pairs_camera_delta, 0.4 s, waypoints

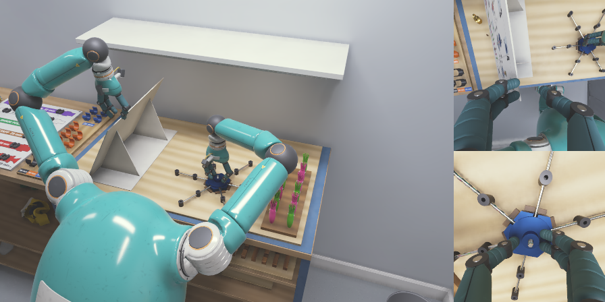R -33 98 1400, 0 79 61, -84 -33 44, 32, tips 0 -25 146, 12 25 146, -12 24 146. L -364 -125 1238, 7 71 70, 88 29 -37, 30, tips 0 24 145, 12 -23 146, -12 -23 146. Base. Camera 975, 0 -80 -60

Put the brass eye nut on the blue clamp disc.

R: position x=+0 y=-10 z=-7 grip=-4 thumb thumb_x=+0 thumb_y=+4 thumb_z=-2 index index_x=+0 index_y=-3 index_z=-1 middle middle_x=+0 middle_y=-2 middle_z=-1 | L: position x=+1 y=-2 z=+1 rotation rx=+1.0 ry=+2.4 rz=+1.8 grip=+10 thumb thumb_x=+0 thumb_y=+5 thumb_z=+0 index index_x=+0 index_y=-5 index_z=+0 middle middle_x=+0 middle_y=-5 middle_z=+0 | base forward=+0 left=+0 turn_left=+0.0
